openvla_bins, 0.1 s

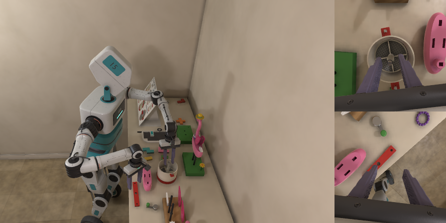R -189 417 1426, -11 82 57, -68 36 -64, 62. L 10 334 1631, -4 92 39, -95 9 -30, 40. Base. Camera 1343, 11 -81 -57

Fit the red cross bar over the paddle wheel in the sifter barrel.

127 133 142 126 147 141 123 127 117 123 128 128 128 159 128 128 128
